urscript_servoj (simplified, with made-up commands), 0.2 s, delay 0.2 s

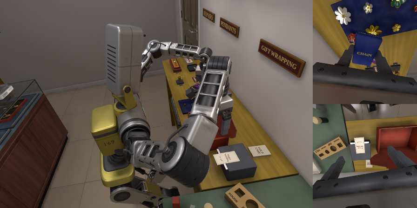R joints 155 50 -119 105 -47 104 -131, 336 -241 268, 0 1 -100, 0 100 1, 110. L joints 124 27 -122 79 -70 83 -84, 536 201 122, 13 16 -98, -80 61 -1, 53. Torso joints 308. Base. Camera 71 -664 728, 13 79 -60, 95 -26 -14
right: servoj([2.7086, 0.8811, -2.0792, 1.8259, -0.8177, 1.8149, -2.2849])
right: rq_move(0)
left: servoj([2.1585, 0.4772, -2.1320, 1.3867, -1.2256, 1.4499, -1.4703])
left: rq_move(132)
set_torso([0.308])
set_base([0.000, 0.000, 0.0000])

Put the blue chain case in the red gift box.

right: servoj([2.7137, 1.0617, -2.0478, 1.8710, -0.9054, 1.9402, -2.3378])
left: servoj([2.2490, 0.4150, -2.0936, 1.6523, -1.1454, 1.4523, -1.0497])
left: rq_move(153)
